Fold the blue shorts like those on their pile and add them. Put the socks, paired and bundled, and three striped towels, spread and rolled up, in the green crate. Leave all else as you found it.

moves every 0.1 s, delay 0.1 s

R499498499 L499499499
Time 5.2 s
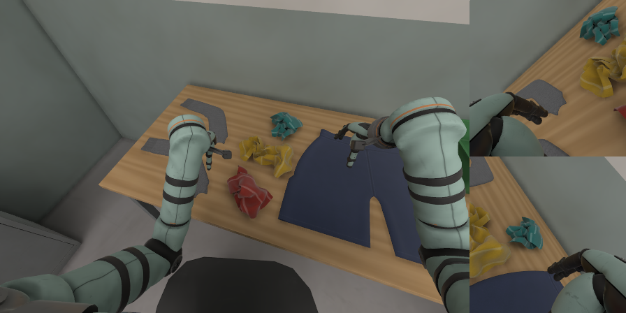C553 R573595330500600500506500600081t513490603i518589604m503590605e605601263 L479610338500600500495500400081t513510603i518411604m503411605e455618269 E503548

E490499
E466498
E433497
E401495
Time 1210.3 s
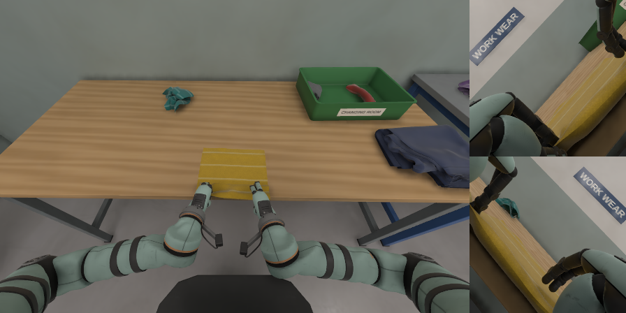C552 R514632313492584554488446583048t513509605i518570605m504569605e595611259 L479630318507584554488555417002t512473605i514458605m504458607e399610258 E500543

R500501506500501500500
R500501507
R500500506
R500499506
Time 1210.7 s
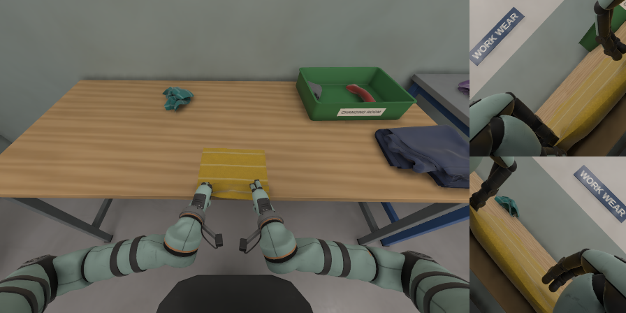C552 R514633316493584554489446583048t513509605i518570605m504569605e594611260 L479630318507584554488555417002t512473605i514458605m504458607e399610258 E500543

R500497507
R500495506
R500494504
R500493502e500497506
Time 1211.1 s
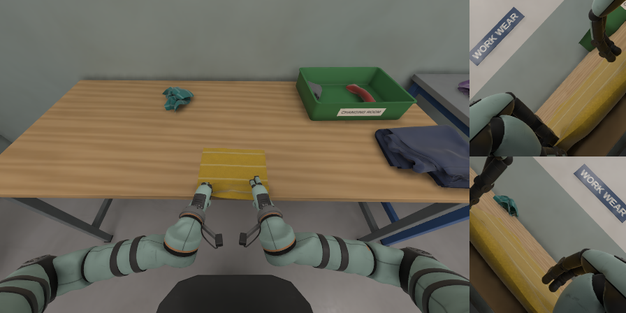C552 R514632319493584554489446583048t513509605i518570605m504569605e594610262 L479630318507584554488555417002t512473605i514458605m504458607e399610258 E500543

R500492501
R500491501
R500491502
R500493504
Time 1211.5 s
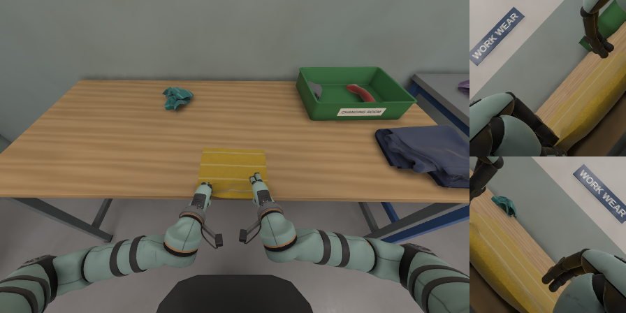C552 R514629320493584554489446583048t513509605i518570605m504569605e594609263 L479630318507584554488555417002t512473605i514458605m504458607e400610257 E500543

R500495505
R500497503
R500498501
hold
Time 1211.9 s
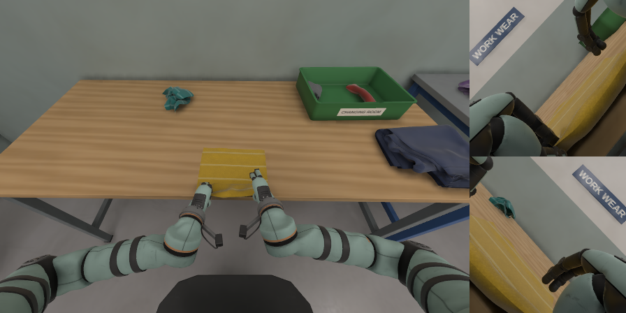C552 R514627322493584554489446583048t513509605i518570605m504569605e594609264 L479630318507584554488555417002t512473605i514458605m504458607e399610257 E500543

hold
R500499498t500504500i500497500m500497500
R500500497t500506500i500495500m500495500
R501501496501500500500i500495500
R501501496t500505500i500495500m500495500
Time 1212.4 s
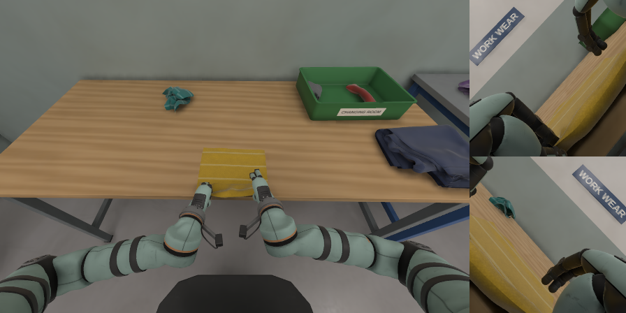C552 R514627322493584554489446583043t513512605i518567605m504567605e594609264 L479630318507584554488555417002t512473605i514458605m504458607e399610257 E500543

R500500497t500504500i500495500m500495500
R500500497t500504500i500495500m500495500
R501500497t500504500i500495500m500495500
R501500497t500504500i500495500m500495500
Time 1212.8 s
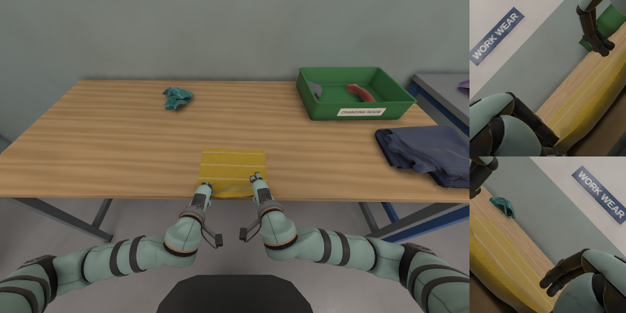C552 R514628320493584554489445583032t513517605i518561605m504561605e594609263 L479630318507584554488555417002t512473605i514458605m504458607e399610258 E500543

R500501497t500505500i500495500m500495500
R500501497t500505500i500495500m500495500
R501500496t500505500i500495500m500495500
R501500496t500505500i500495500m500495500
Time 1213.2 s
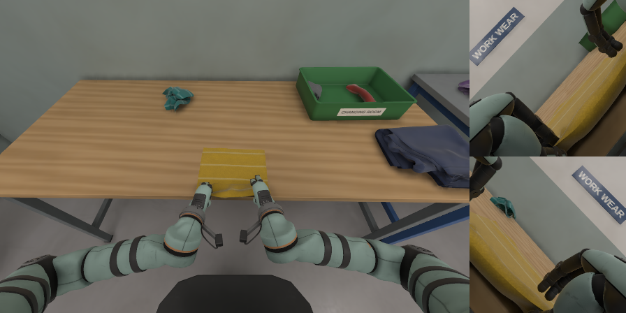C552 R515629320493584554489445583021t513522605i518556605m504555605e594610262 L479630318507584554488555417002t512473605i514458605m504458607e399610258 E500543

R500501497t500505500i500495500m500495500
R500501497t500505500i500495500m500495500
R500500497t500505500i500495500m500495500
R500500497t500506500i500494500m500495500
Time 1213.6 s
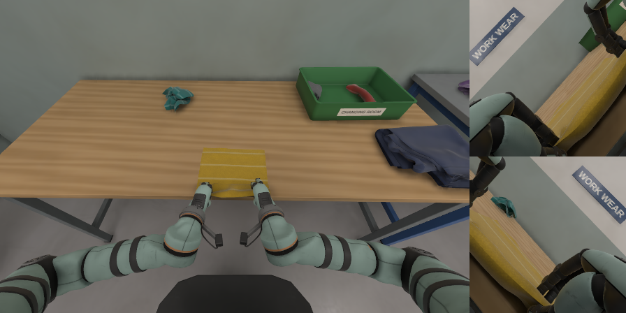C552 R515630318493584554489445583010t513527605i518550606m504549605e594610261 L479630318507584554488555417002t512473605i514458605m504458607e399610258 E500543

Rt500506500i500494500m500495500
Rt500506500i500494500m500495500
Rt500507499i500492498m500494499
R501499499t500505499m500493499
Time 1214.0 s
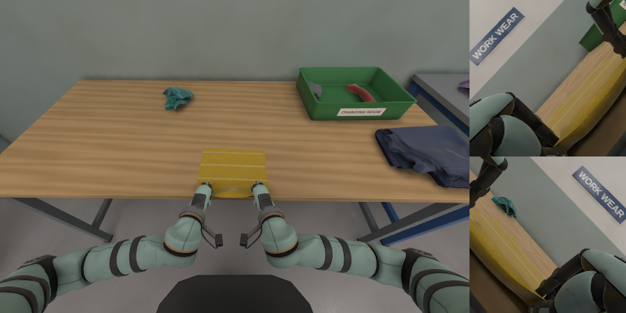C552 R515630318493584554489445583003t513530606i518546607m504545606e594610261 L479630318507584554488555417002t512473605i514458605m504458607e399610258 E500543

Rt500509497m500496498
R500499499t501516495i499490496m500495497
Rt501522493i498487495m501493496e501498504
Rt501523492i498486494
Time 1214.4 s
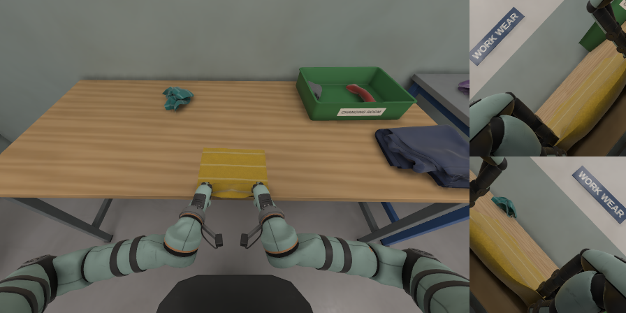C552 R515630318493584554489445583002t513529606i519544606m503544607e594610261 L479630318507584554488555417002t512473605i514458605m504458607e399610258 E500543

hold
hold
hold
R501497496499500500500 L499497496499500500500
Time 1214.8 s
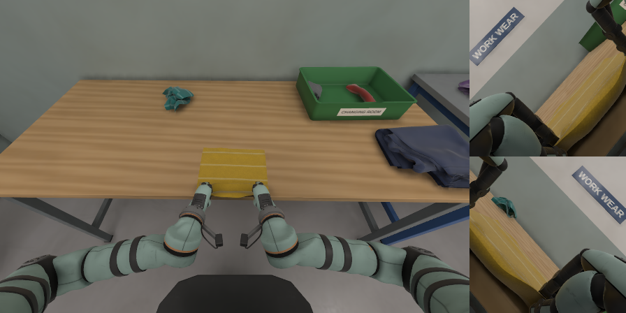C552 R515630318493584554489445583002t512530606i515544606m504545607e595610262 L479630318507584554488555417002t512473605i514458605m504458607e400610258 E500543

R501495492497500499500 L499494492497500500500
R500493489495500499500 L499493488495500501500
R500493486493500499500 L500493485494500501500e501502497
R500494484492499499500 L500494483493500501500e502503496
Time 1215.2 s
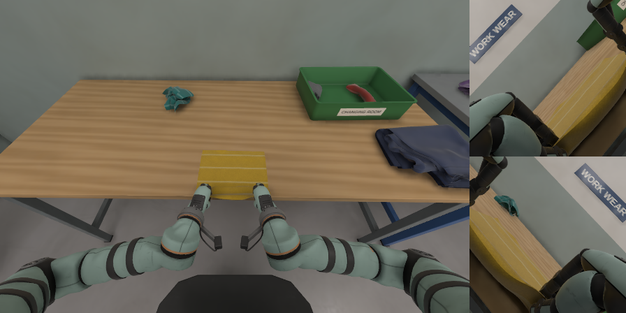C552 R515629315493586551488449585001t512531606i515544606m504544607e594611260 L478629315507586550487551415002t513473605i514458605m504458607e399610256 E500543

R500495485492500499500 L500495483492500501500e505505494
R500495488489500498500 L500495486489500502500e508507495
R500494491486500498500 L500494490486499502500e513508497
R500493495485500498500 L500494495484499502500e517509500
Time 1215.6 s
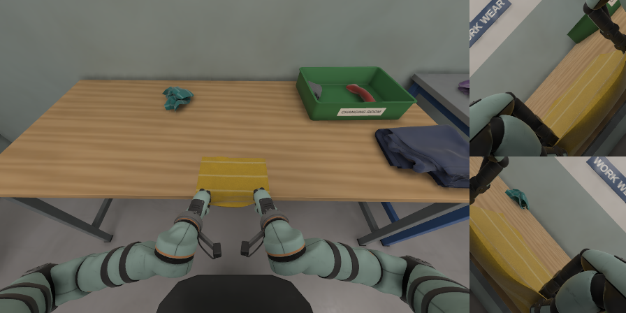C552 R515627308495592538487462591001t512531606i514544606m504544607e592613258 L478627308506592539486539409002t513473605i514458605m504458607e401613254 E500543

R500493499484500498500 L500493499484500503500
R500493505483501498500 L500493505484500503500
R500493509484500497500 L501493510483500502500
R500494512484500497500e472504511 L501494513483500502500
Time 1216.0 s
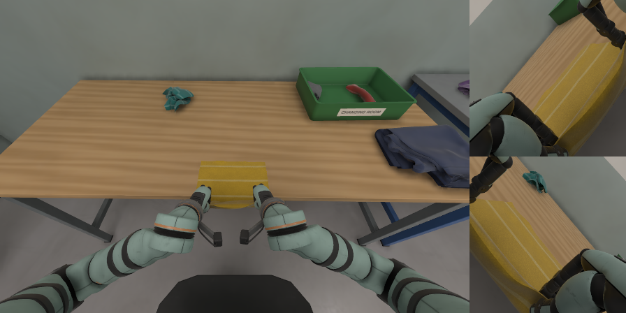C552 R515625308498599514487486598001t512531606i515544606m504544607e583617257 L478625307502599515486515402001t514472605i514458605m504459606e410617255 E500543

R500496513483500498500e471503513 L500496514484500502500
R500497513483500499500e471501512 L500497514484500501500e526500517
R500498512484501500500e478497516 L500498513483499501500e524498518
R500498511484501500500e488490522 L500498512483499501500e517492521
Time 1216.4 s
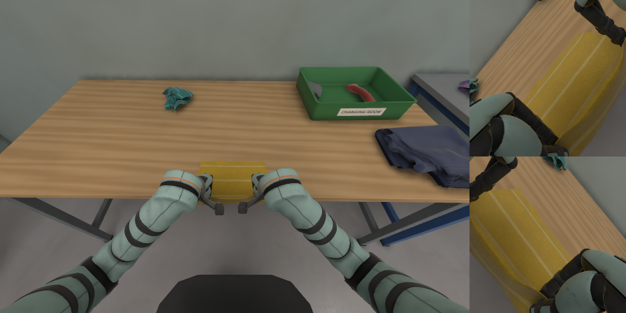C552 R515624312500599488486512598001t512530606i515544606m504544607e570619262 L478624312500599489486489402001t515472605i514458605m504460606e423619261 E500543

R500498510484500500500e497485527 L501498511484500500500e504486527
R499499509484500500500e506480530 L501499510484500500500e493480531
R500501507483500500500e512477530 L500501508484500500500e487477531
R500503506483500500500e513477527 L500503507484500500500e487476528
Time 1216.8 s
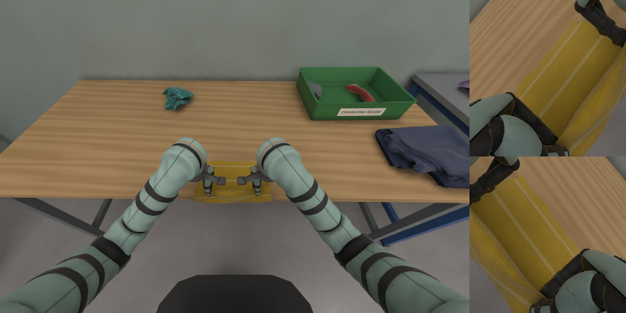C552 R515624317500593464487536592001t512530606i514544606m504544607e569613273 L479624317499593464486464408001t516472605i514458605m504460606e426613272 E500543

R500504505483501500500e510478524 L500504506483499500500e490477524
R500504505483501501500e507479521 L499504506483499499500e493478522
R501505506484500501500e504481518 L499505507483500499500e497480519
R501506506484500501500e500482517 L500506507484500499500m500506497e501481518
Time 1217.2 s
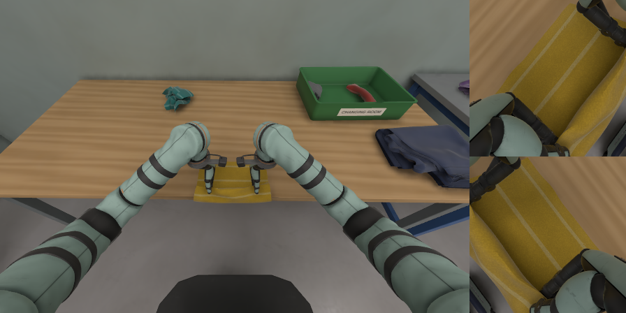C552 R515626319500581441488559580001t512530606i515544606m504543607e573603284 L479626319500581441487442420000t516472605i514459605m504460606e421602283 E500543

R500506506484500501500e497483515 L500506507485500499500e503482516
R500505505488500501500e496487512 L499505505488500500500
R500502503492500501500e496491508 L500503503492500500500
R500500501496500500500 L500500501496500499500
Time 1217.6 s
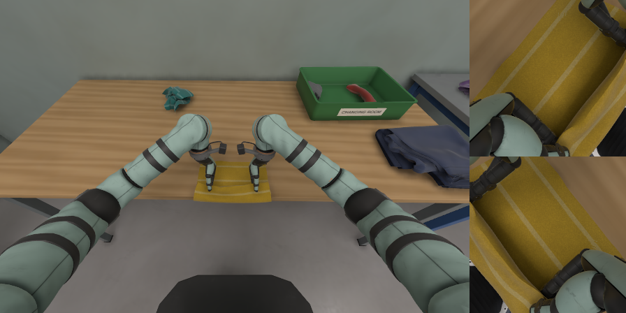C552 R515628321500566425487574566000t512530606i515544606m504543607e573595290 L478628322500567425486426434000t516472605i514459605m504461605e422595290 E500543

hold
R500499498
hold
hold
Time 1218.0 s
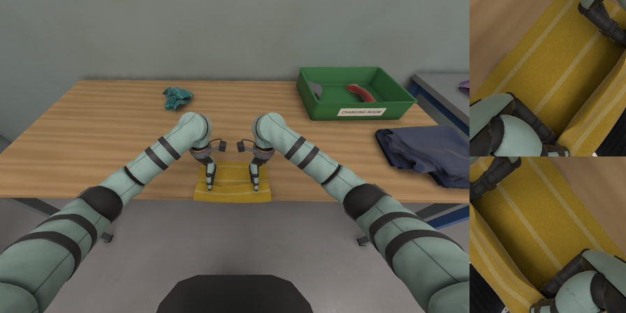C552 R515629322500562421487578561000t512530606i515544606m504543606e572594291 L478629322500562422486423438000t516472605i514459605m504461605e423595290 E500543

hold
R501498498508500500500t502519494i502488496m499496497 L501496497508500501500t498484495i502508497m500503498
R501497497516500500500t501504497i503500499m499507499 L502494495515500501500t497496498i503498500m499490501
R500496497518500500500t501488499i502517501m499518500 L502496495517500501500t497510499i502482501m500476502
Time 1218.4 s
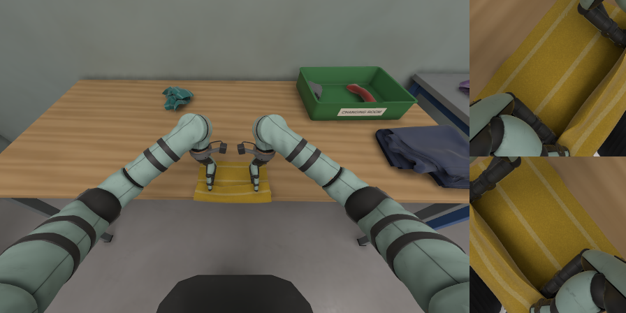C552 R515629321500568427487572568001t512530606i516544606m504543606e573595290 L479628322500568427486428432000t516472605i515459605m503460606e422595289 E500543

R500498499517500499500t500483499i501522500m500521500 L501498498517500501500t496515499i502476501m500476500e500516486
R500498500516500499500t500482499i500522499m500517499 L501499501516500500500t497516499i501477498m501482498
R500498501515500500500t500489499i500512498e499514488 L501500501515501500500t499509499i501487498m500492498
R500498501514500500500t500496499i500504499m500503499 L500499501514501501500t500503500
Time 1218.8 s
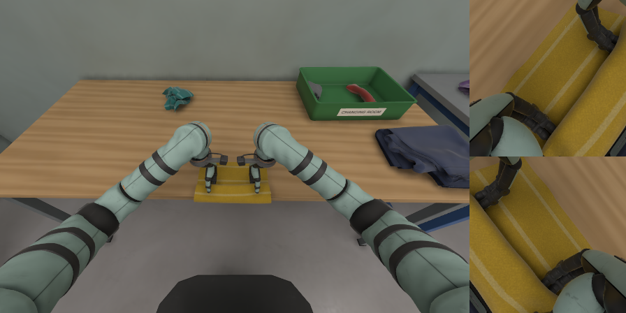C552 R515629322500585447487553584037t513515605i517564606m503564605e576600285 L479628323499585447486447416037t512486604i517436605m503436605e420601284 E500543

R499498500513499500500t500499500 L500498500513500501500
R499498500512499499500 L501499500512500500500
R499499500512500499500 L501499500512500500500
R499499501511500500500 L501499501511500500500i500501501
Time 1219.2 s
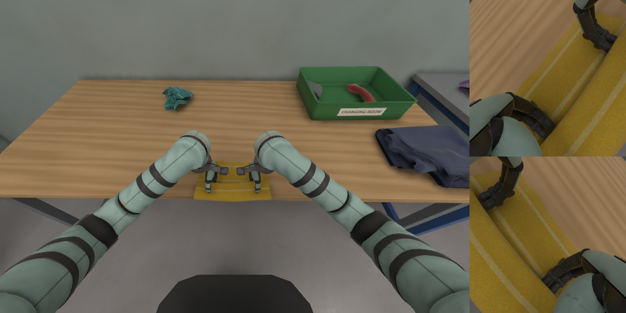C552 R515629324501593464487535593041t513513604i517566605m503566605e577605281 L479629324499593464487464408041t513487604i518434605m503434605e420606279 E500543

R500499501510500500500 L501499501510500500500
R500500501509500500500 L500500501509501501500
R500500501508500500500 L500500501508501501500
R500502501507500500500 L500502501507500500500
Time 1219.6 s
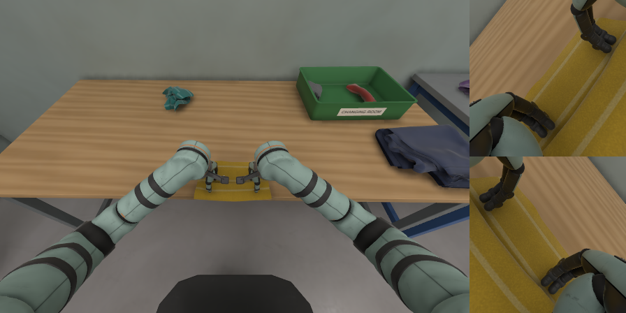C552 R515629325501597477487523597041t513513604i517566605m503566605e578607277 L479629325498597477486477404040t513487605i518434606m503434605e419608276 E500543

R499503500507499500500 L501503500507500500500
hold
R500500499 L500500499
hold
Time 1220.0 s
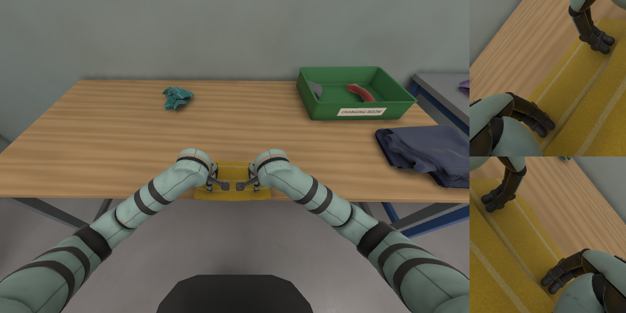C552 R514630326501599486486514598041t513513605i517566605m503566605e579608275 L480630326497599486486486402040t513487605i518435606m503434605e417609274 E500543

hold
hold
R500498499 L499494500501500500500t500504500i500496500m500496500
L499489501502500499500
L499485501504500499500
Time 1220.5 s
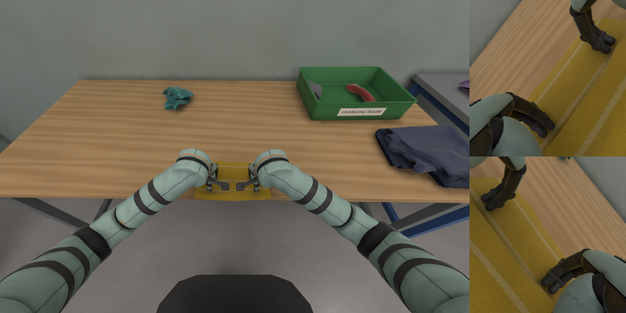C552 R515631326501599486486514598041t513513605i517566605m503566605e579608275 L480630326497599487486486402041t513488605i518434606m503434605e417609274 E500543

L499483500506500499500
L500485497509500499500
L500488493512500498500
L499492487515500498500
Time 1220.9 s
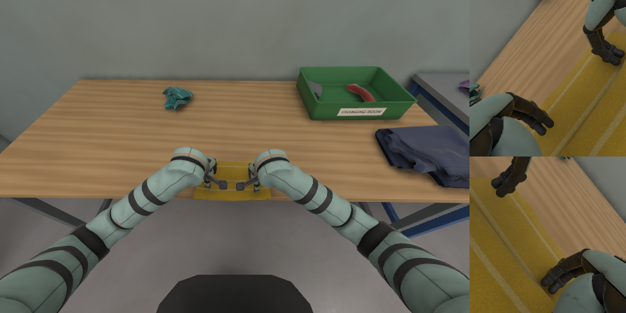C552 R515631326501599486486514598041t513513605i517566605m503566605e579608275 L479624327499600496486496401048t512491605i518431606m503430605e416609273 E500543

L499495482516500498500
L500497479515500498500
L500498479514500498500
L500499482515500497500
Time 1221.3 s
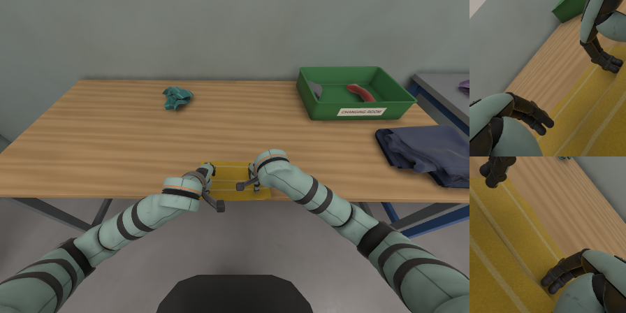C552 R515631326501599486486514598041t513513605i517566605m503566605e579608275 L479622321502598519486519403048t512491605i518431606m503430605e410611266 E500543

L500502485516500497500
L499508488514500498500
L499514491513500498500
L500517494511500499500e489497492
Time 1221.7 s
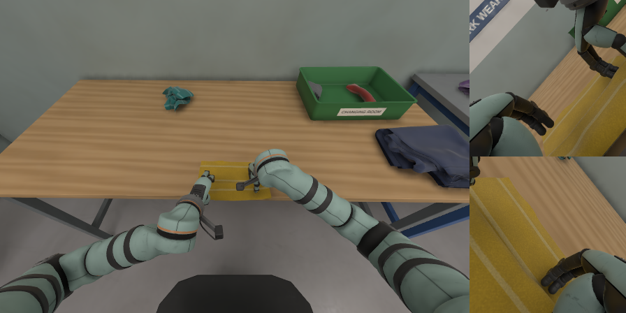C552 R515631326501599486486514598041t513513605i517566605m503566605e579608275 L479623315506591540487541410048t512491605i518431606m503430605e404612258 E500543

L500517496508500499500e493497495
L500513497506500499500e495498496
L500508498504500500500
L500504499502500500500
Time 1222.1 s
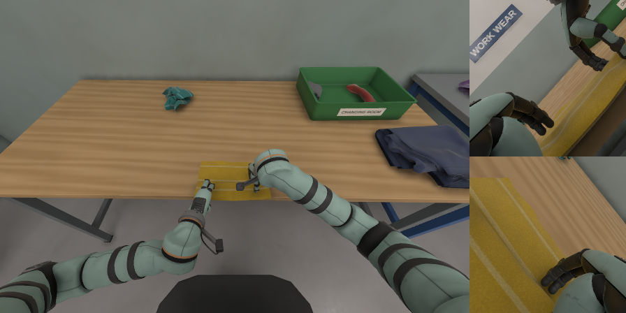C552 R515631326501599486486514598041t513513605i517566605m503566605e579608275 L479630314508585552488553416048t512491605i518431606m503430605e400611254 E500543

hold
hold
hold
L500500502
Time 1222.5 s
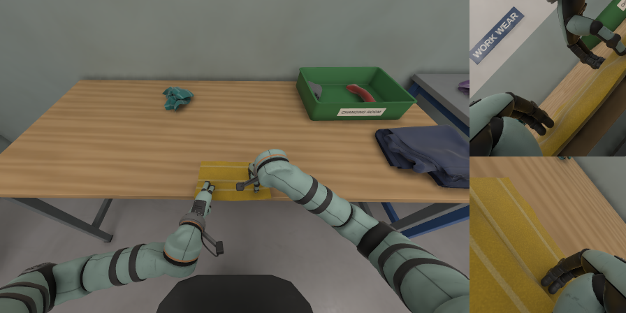C552 R515631326501599486486514598041t513513605i517566605m503566605e579608275 L479632314508584554488554417048t512491605i518431606m503430605e400611254 E500543

L500501505
L501501507
L501500507
L500499507
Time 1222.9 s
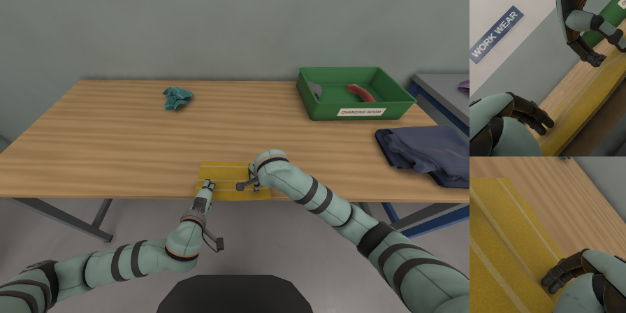C552 R515631326501599486486514598041t513513605i517566605m503566605e580608275 L479633316508584554488554417048t512491605i518431606m503430605e400611255 E500543

L500497506
L500494505
L500492503
L500492502
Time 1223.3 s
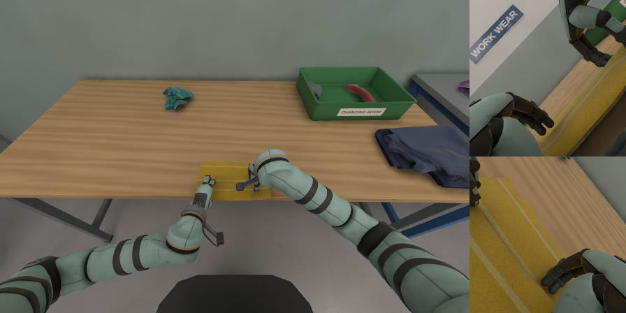C552 R515631326501599486486514598041t513513605i517566605m503566605e579608275 L479631319508584554488554417048t512491605i518431606m503430605e401611257 E500543

L500492501
L500492502
L501492503
L501493505
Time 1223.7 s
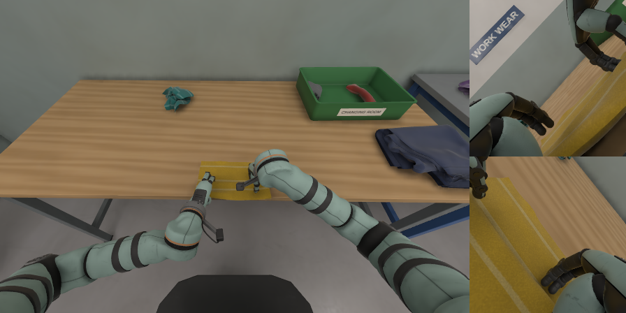C552 R515631326501599486486514598041t513513605i517566605m503566605e579608275 L479628320508584554488554417048t512491605i518431606m503430605e401610258 E500543

L500495505e499495508
L500497503e498496506
hold
hold
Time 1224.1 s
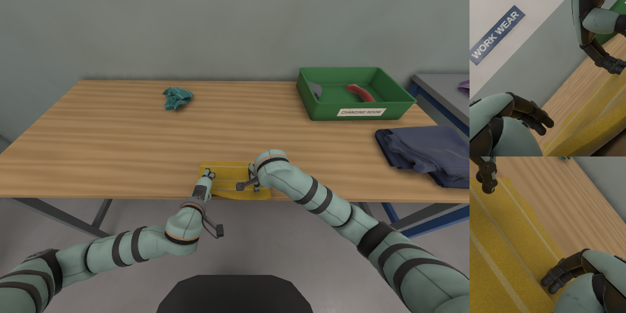C552 R515631326501599486486514598041t513513604i517566605m503566605e579608275 L479627322508584554488554417048t512491605i518431606m503430605e401609260 E500543

hold
L500499498t500494500i500504500m500505500
L500500497
L500501497i500505500
L500501497t500495500i500505500m500505500
L500500497501501500500t500496500i500506500m500505500
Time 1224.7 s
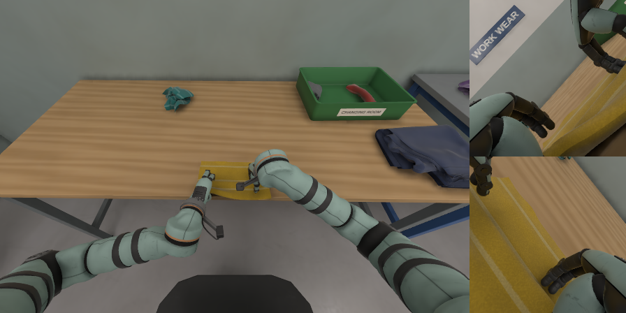C552 R515631326501599486486514598041t513513604i517566605m503566605e579608275 L479628322508584554488554417039t513486605i518434606m503435605e401609260 E500543

L500500497t500496500i500506500
L499500497t500496500i500506500m500505500
L499500497t500496500i500506500m500505500
L500500496t500496500i500506500
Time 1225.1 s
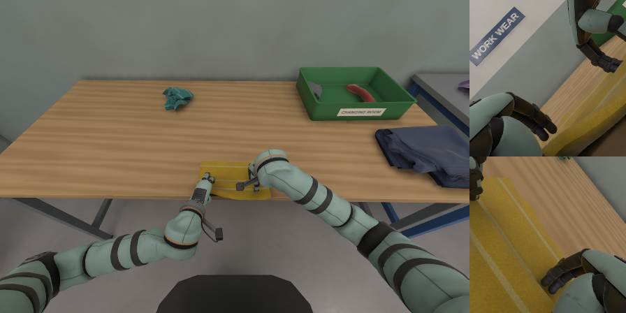C552 R515631326501599486486514598041t513513605i517566605m503566605e580608275 L479629321508584554488555417029t513482605i518441606m503440605e400609259 E500543

L500500496t500495500i500507500m500505500
L500500497t500495500i500507500m500505500
L500501497t500495500i500507500
L500501497t500495500i500507499m500505500
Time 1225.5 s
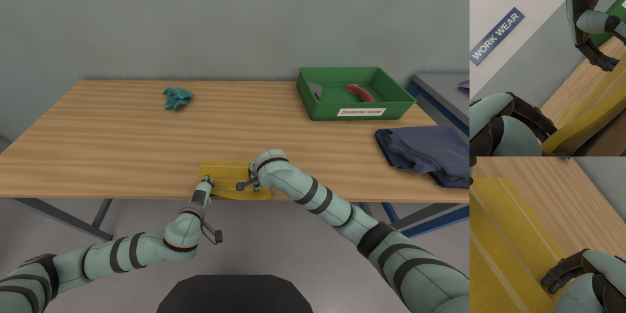C552 R515631326501599486486514598041t513513605i517566605m503566605e579608275 L479629320508584554488555417017t513477605i518449606m503446605e400610258 E500543

L500500497t500495500i500507499m500505500
L500500496t500495500i500506499m500505500
L500500497t500494500i500505500m500505500
L500500498t500493499i500505499m500505500
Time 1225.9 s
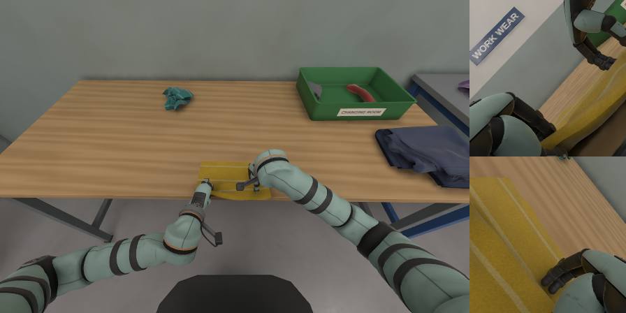C552 R515631326501599486486514598041t513513604i517566605m503566605e579608275 L479630319508584554488555417006t513472605i518456605m503452605e400610257 E500543

Lt500492499i500506498m500505500
Lt500497499i500503499m500506500
Lm500506499
L500498499m500507499
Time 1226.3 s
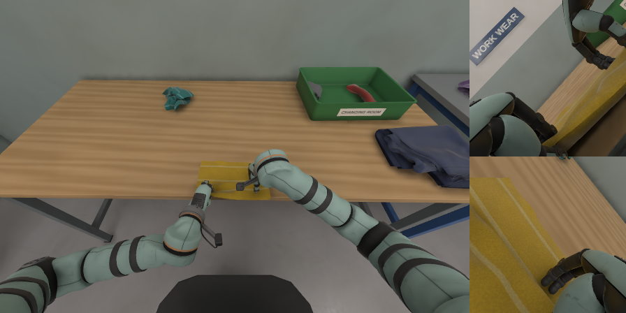C552 R515631326501599486486514598041t513513605i517566605m503566605e579608275 L479630318508584554488555417004t512472606i519457606m503455606e399610257 E500543

Lt501488497i499505498m501503498
Lt502482495i498509497m501503497
Lt502477492i498511495m501504496
hold
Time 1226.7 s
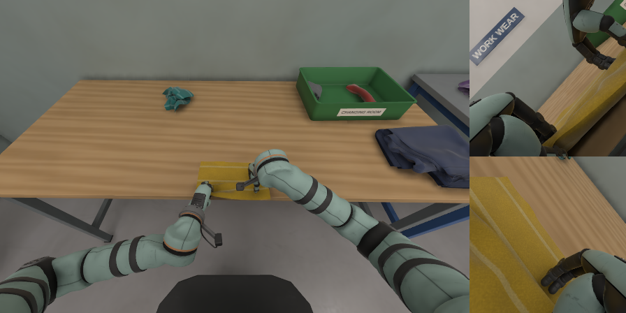C552 R515631326501599486486514598041t513513605i517566605m503566605e579608275 L479630318508584554488555417002t512472605i518458606m503456606e399610257 E500543

hold
Lt502480493
R500498499t500497500i500503500m500503500
R500494500501501500500t500496500i500504500m500504500
R499490501502501500500
R499486501504500500500
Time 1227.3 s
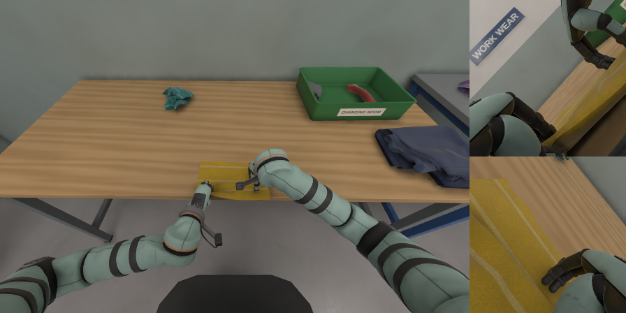C552 R514629326501599487487513598046t512510605i517569605m503569605e579608276 L479630318508584554488555417002t512471605i518457605m503456606e399610257 E500543

R499483501506500500500
R499484498509500501500
R499488493513500501500
R500493487515500501500
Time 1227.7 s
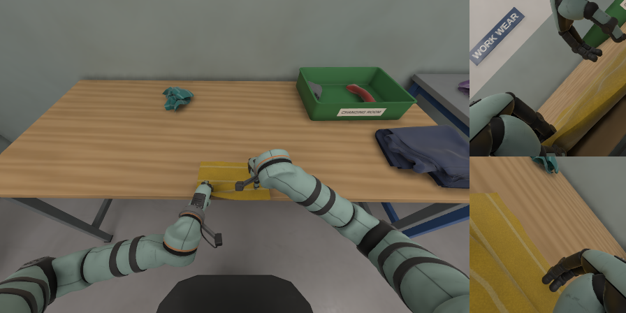C552 R514623327500600499487501599048t512509604i517570605m503570605e579608276 L479630318508584554488555417002t512471605i518457605m503456606e399610257 E500543

R501496482515500502500
R501497479515500502500
R500498479515500502500
R500499482515500502500
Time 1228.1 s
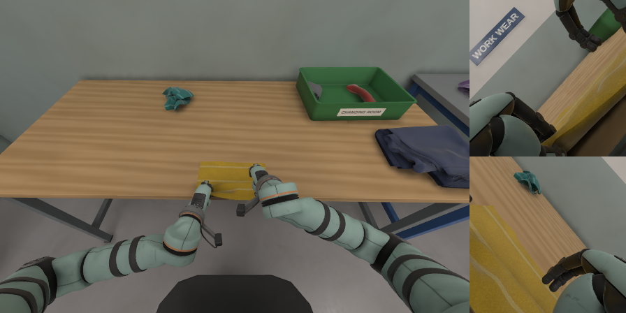C552 R514622320498598522487478597048t512509604i517570605m503570605e584611269 L479630318508584554488555417002t512471605i518457605m503456606e399610257 E500543

R500501484515500502500
R501508488514500502500
R501514491513500502500
R501517494511499502500e511497495
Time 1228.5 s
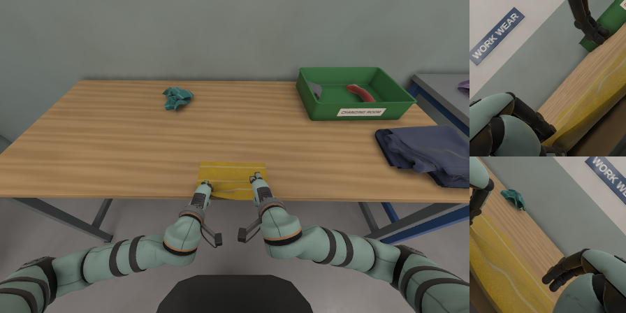C552 R514624315495590543488457589048t512509604i517570605m503570605e590612263 L479630318508584554488555417002t512471605i518457605m503456606e399610257 E500543

R500517496508499501500e508497498
R500513498506500501500e504499498
R500508498504500501500
R500504498502500500500
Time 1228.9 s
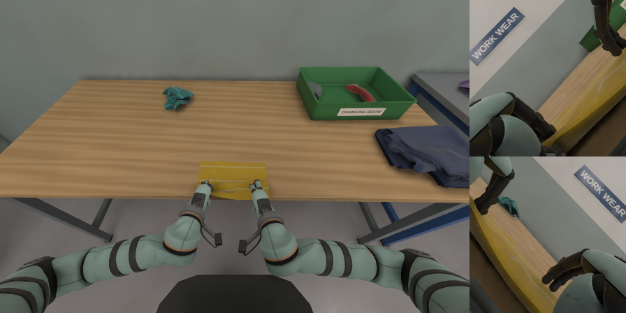C552 R514631313493584553489446584048t512509604i517570605m503570605e594611261 L479630318508584554488555417002t512471605i518457605m503456606e399610257 E500543

hold
hold
hold
R500500503
R500501506
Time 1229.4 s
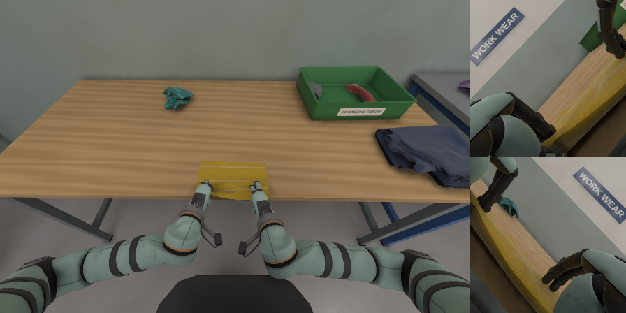C552 R514632313493584554489446583048t512509604i517570605m503570605e594611260 L479630318508584554488555417002t512471605i518457605m503456606e399610257 E500543

R501501507
R501500507
R500499507
R500498506
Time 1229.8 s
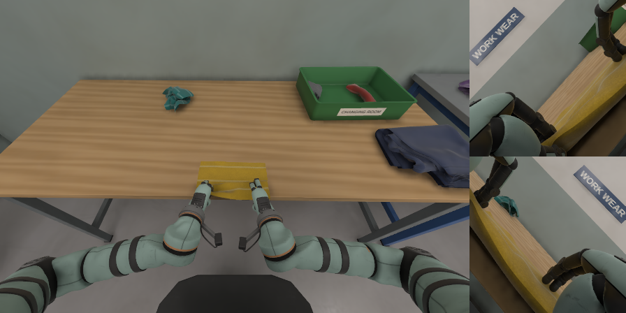C552 R514632317493584554489446583048t512509604i517570605m503570605e594610262 L479630318508584554488555417002t512471605i518457605m503456606e399610257 E500543

R500495505
R500493504
R500492502
R500491501e501495506
